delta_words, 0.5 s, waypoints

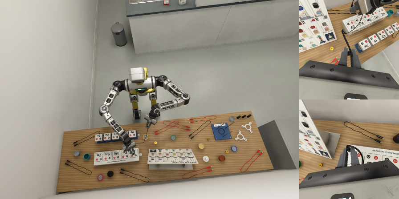R -225 1493 158, 28 77 -58, -90 0 -44, 11. L -90 1410 377, -36 77 -52, -82 0 57, 11. Base. Camera 2467, -5 91 42, 100 5 0

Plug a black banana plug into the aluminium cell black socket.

R down 66 away 1 tipaway 0 close 10 L right 0 close 11 B500500500
